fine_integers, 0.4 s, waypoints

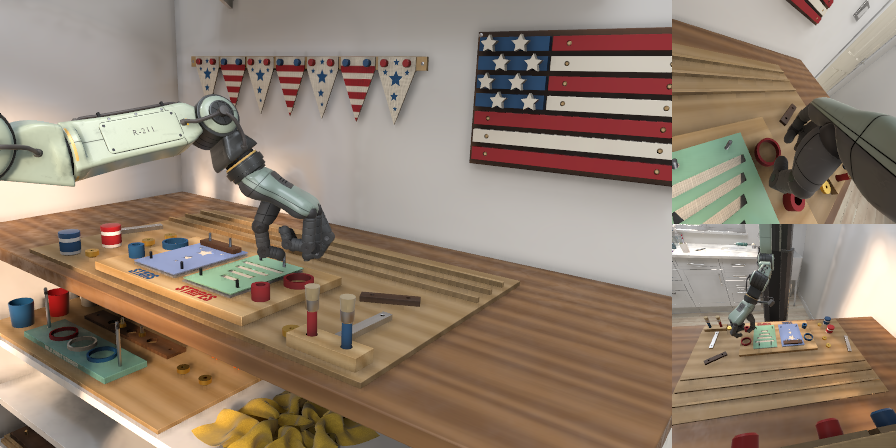R 571 59 71, 1 -1 -100, 86 -52 1, 14, tips 23 33 129, 23 80 131, 8 52 89, -13 49 80. Base. Camera 192 -825 380, 45 86 -24, 89 -45 2
57059,5938,7130,27262,15373,83,1426,2270,3256,12929,2330,7976,13074,792,5209,8918,-1348,4863,7955,0,0,0

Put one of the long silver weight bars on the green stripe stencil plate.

59680,-5982,5909,30101,8762,9,1406,2280,3281,12928,2329,7990,13081,790,5232,8929,-1349,4882,7951,-14,0,0
